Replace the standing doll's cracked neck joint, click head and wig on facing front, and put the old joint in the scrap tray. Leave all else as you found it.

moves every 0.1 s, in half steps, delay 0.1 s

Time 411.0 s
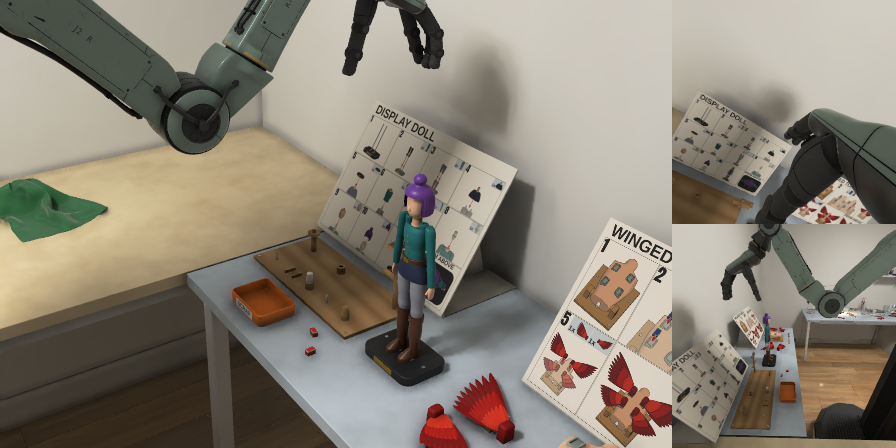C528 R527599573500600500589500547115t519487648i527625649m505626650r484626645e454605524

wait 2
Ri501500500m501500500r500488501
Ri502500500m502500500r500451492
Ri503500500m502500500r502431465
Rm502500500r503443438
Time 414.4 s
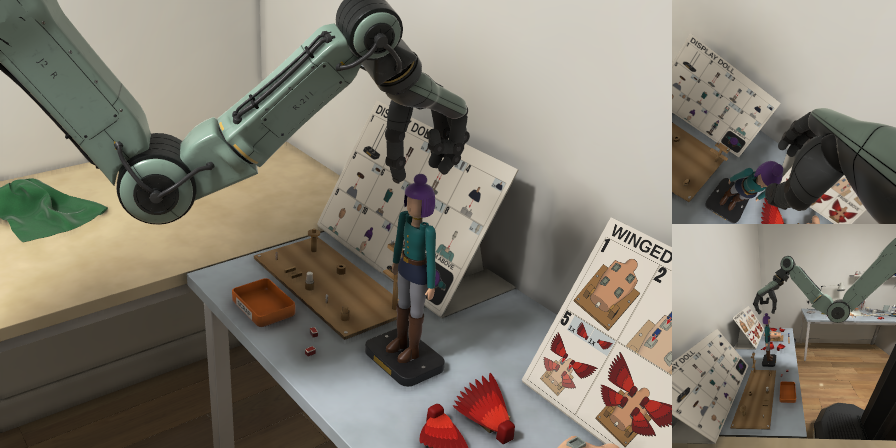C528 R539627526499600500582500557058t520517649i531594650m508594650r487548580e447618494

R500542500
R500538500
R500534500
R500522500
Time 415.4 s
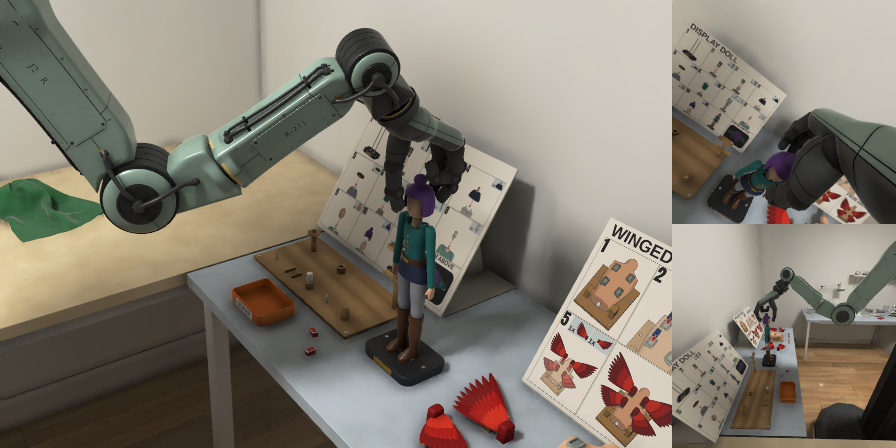C528 R539636526500600500583500556056t520518649i531593650m508593650r487548580e442620494

Rt500505500i500496500m500495500
Rt500504500i500496500m500495500
Rt500504500i500496500m500495500
Rt500504500i500496500m500495500
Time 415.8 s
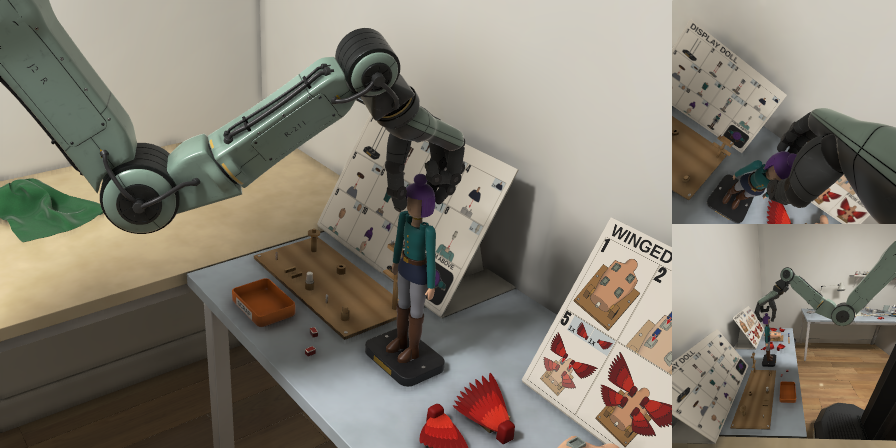C528 R539636526500600500583500556043t520524649i531587650m508587650r487548580e442620494

Rt500504500i500496500m501500500
Rt500504500i500496500m500501500
Rt500505500i500501500
Rt500503499i500499500m500496499
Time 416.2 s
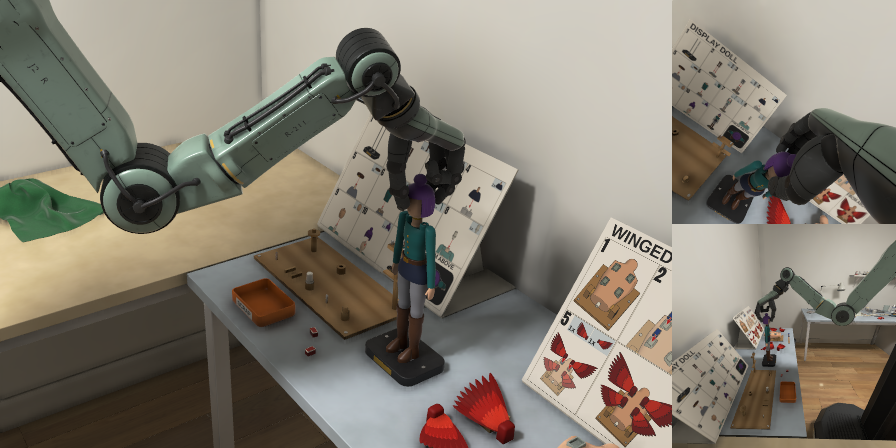C528 R539636526500600500583500556038t520529649i531585650m508587650r487548580e442620494

Rt500508498i499495499m500493498r500500497
Rt501513497i499491498m500491497r500500496
hold
R497496499t501513497i499492498m500492498r500500497
R497484499r500500497
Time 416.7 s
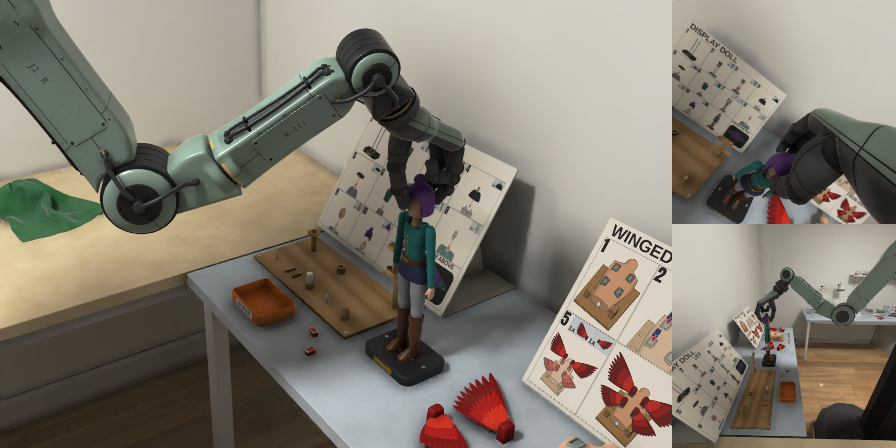C528 R539636526500600500583500556035t520530648i531583650m508585650r487548576e442620494

R498468501r500500497
R493454505m499491498r500501497
R484454515r500501497
R466472535500500500500
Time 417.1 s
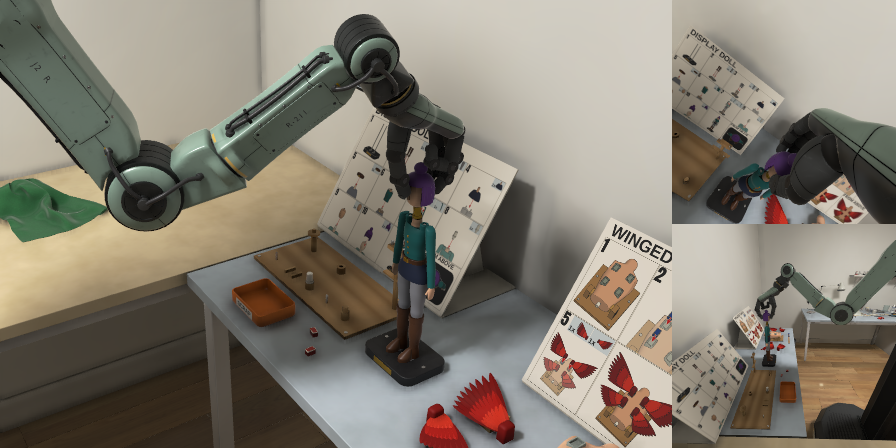C528 R538629527500600500583500556034t520531648i530583650m508584650r487549572e444619495

R449498552m500492497r500501497
R439528560502500499500
R439550560
R447570552502500499500t500513497r499502499
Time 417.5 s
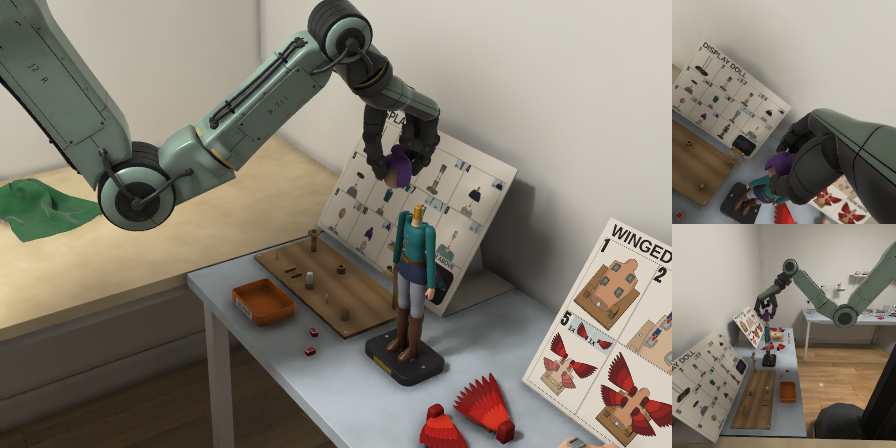C528 R527631538501600501583499556034t520531648i530583649m508584650r487550568e434624498

R456580543
R464588535
R468592529501500497500
R473598525
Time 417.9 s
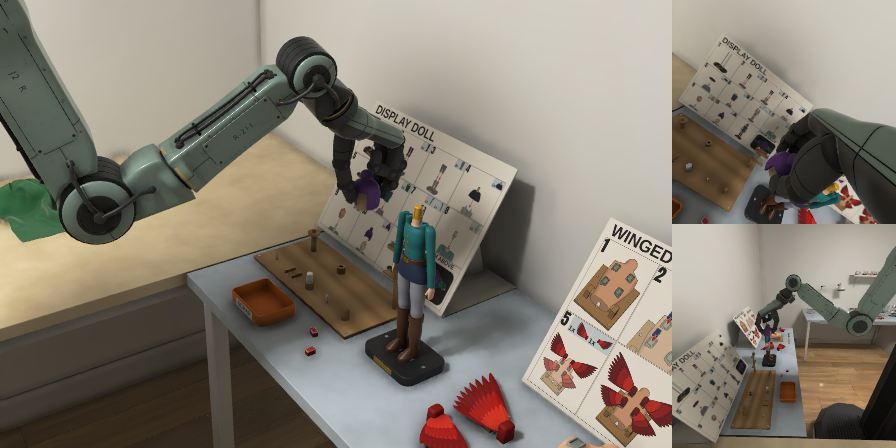C528 R518649548501600501583499556034t520531648i530583649m508584650r486552568e420628497

R479600519
R484602515
R489600511
R491594505
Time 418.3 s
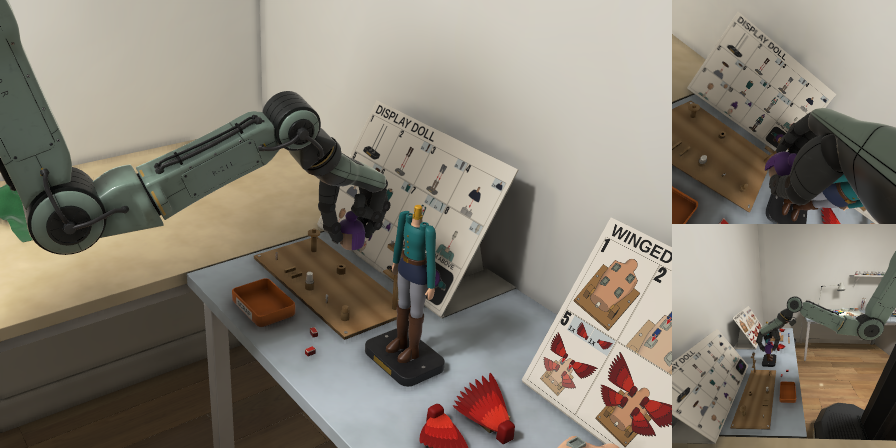C528 R513671552501600501583498556034t520531648i530583649m508584650r486552568e413630495

R497582503
R498564501
R499542498
R499520498
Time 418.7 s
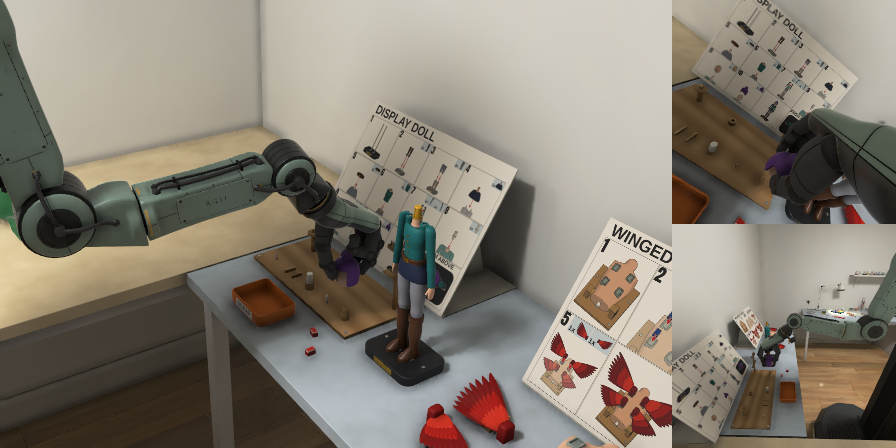C528 R512687552502600501583498556034t520531648i530583649m508584650r486552568e411630494

hold
hold
hold
hold
R503512501
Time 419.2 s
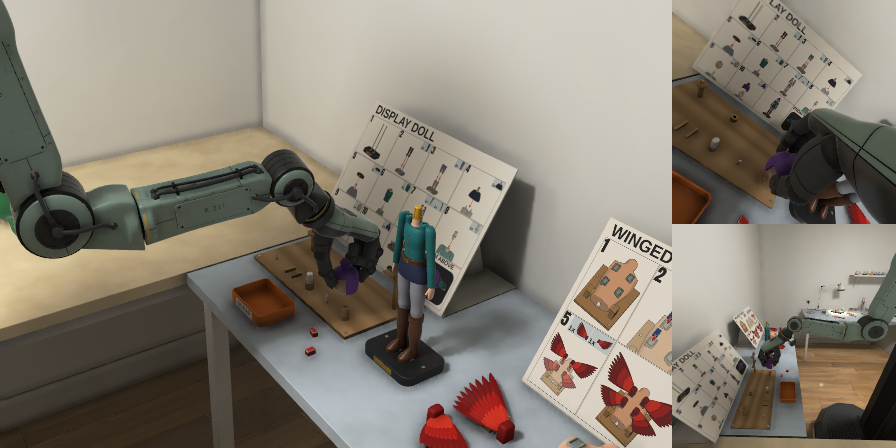C528 R512689552502600502583497556034t520531648i530583649m508584650r486552568e411631494

R502526499
R500530500
R500528500
R498524501
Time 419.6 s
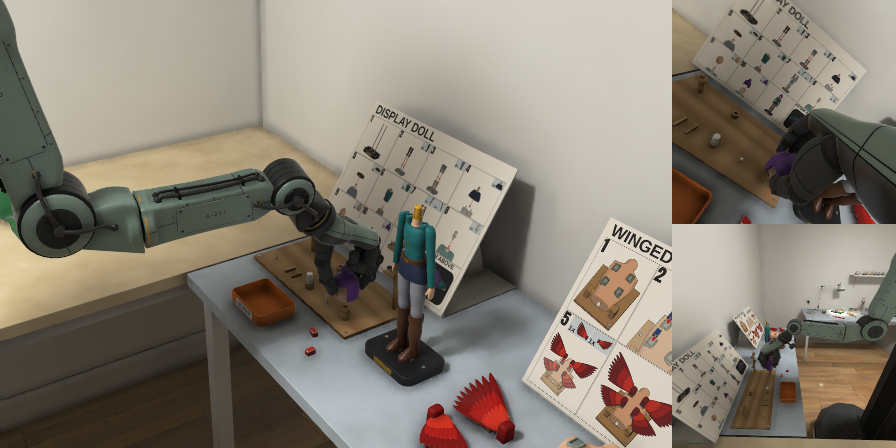C528 R513694552502600502583498556034t520531648i530583649m508584650r486552568e412630495

R498520501
R500516500
R500514500
R499512498
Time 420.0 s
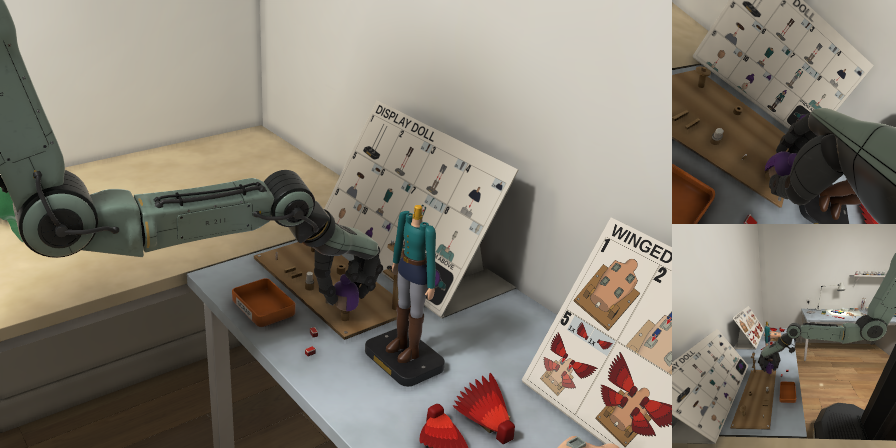C528 R513698553502600502583497556034t520531648i530583649m508585650r486552568e412630495

hold
hold
hold
Rt500506499i500496499m500496499
Rt500499500i500499500m500499500
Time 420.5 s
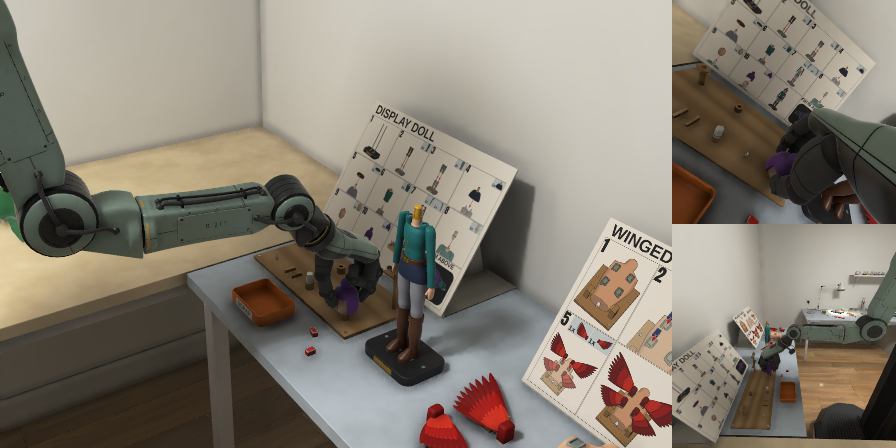C528 R513699552502600502583497556034t519531648i530583649m508585650r486552568e412630495

Ri500501500m500501500
hold
Rt500499500i500501500m500501500
Ri500501500m500501500
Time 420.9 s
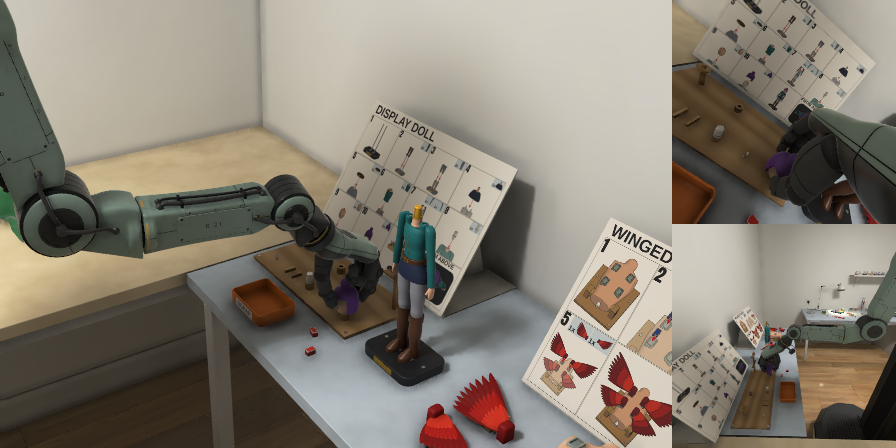C528 R513699552502600502583497556038t519529648i531585650m508587650r486552568e412630495

Rt500495500i500505500m500505500r500500501
Rt500491500i500509500m500508499r500498505
Rt500491500r500499506
Rm500503500r500499506
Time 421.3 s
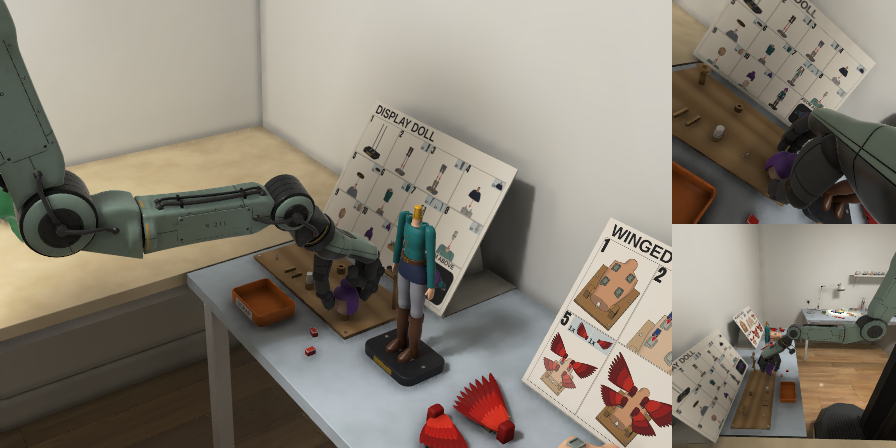C528 R513699552502600502583497556054t519521648i531593650m508594649r486551572e412630495

Rr501499506
Rr501498505
R498496501r500498504
R497492499r500499502
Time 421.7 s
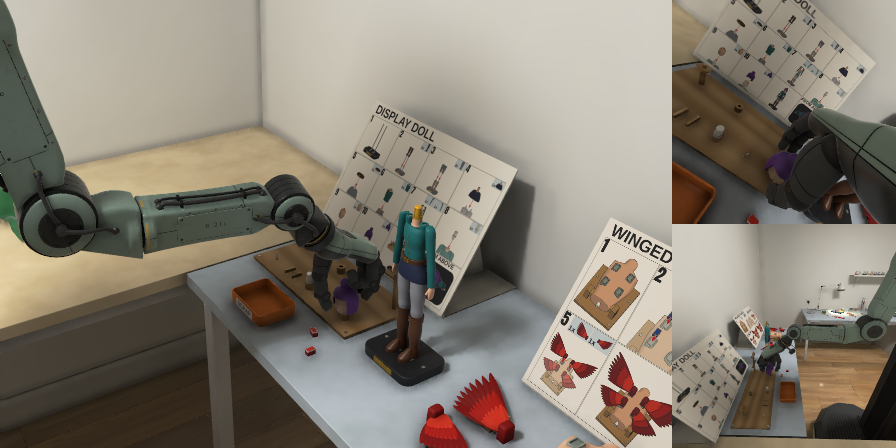C528 R512699552502600502583497556057t519518648i531594650m508595650r487549579e412630495

R497484499
R499470498t500499500
R500452500
R503432501
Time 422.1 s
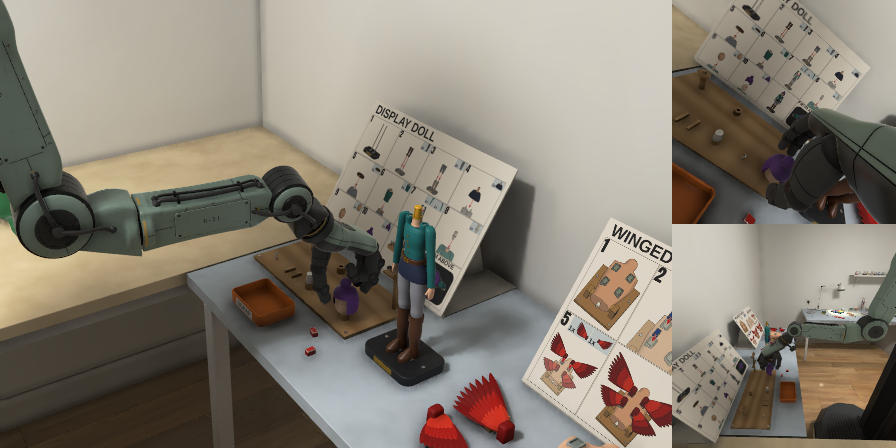C528 R512693552502600502583497556057t519518648i531594650m508595650r487548580e411631494

R502414499
R501404497
R505402496
R510402494
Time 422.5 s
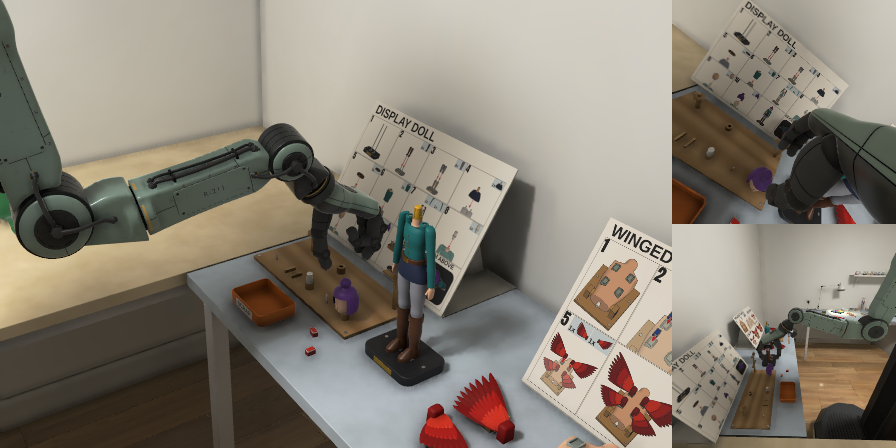C528 R513672552503600502583497556058t519518648i531594650m508595650r487548580e411630494

R515402488
R518402485
R524404478
R528408472499500503500
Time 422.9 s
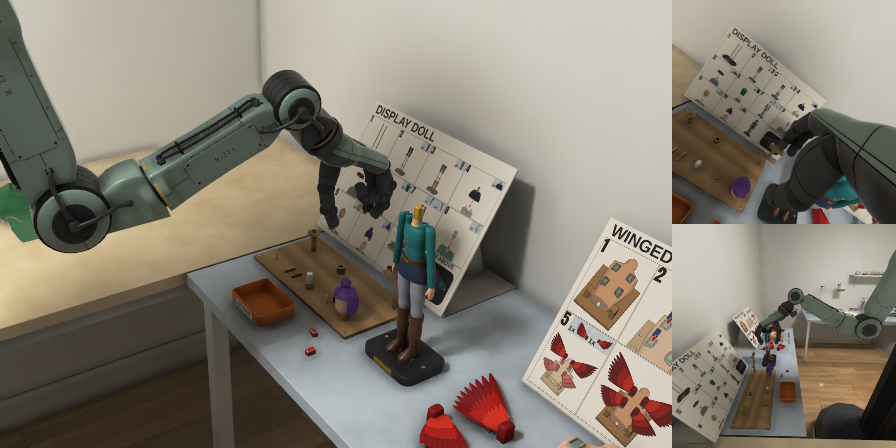C528 R516651548503600502583497556058t519518648i531594650m508595650r487548580e419629496

R535412467
R542416460499500503500
R550426451
R558440443497500503500
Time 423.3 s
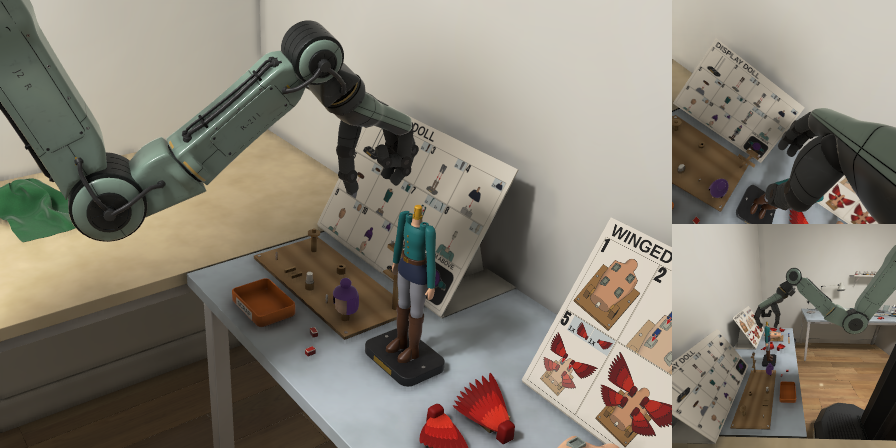C528 R525633539502600502583498556058t519518648i531594650m508595650r487548580e433624498

R559462441
R557484442
R545506455498500501500
R526520473
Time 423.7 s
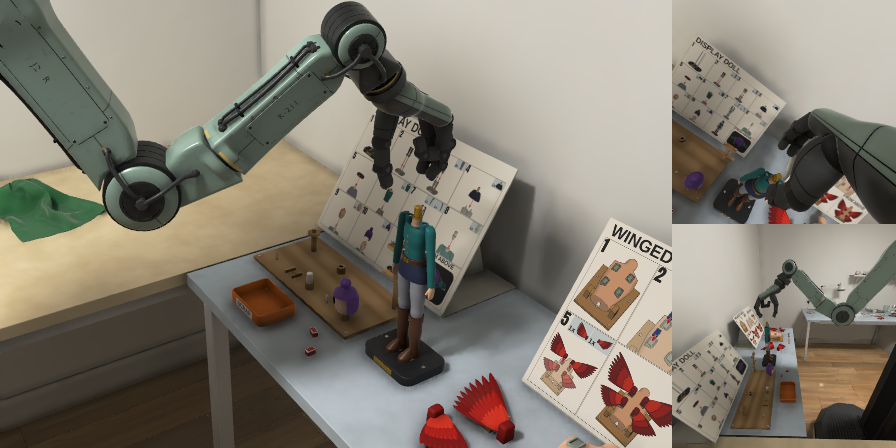C528 R537629527500600500583500556058t519518648i531594650m508595650r487548580e444619495

R511522489
R503512497
hold
hold
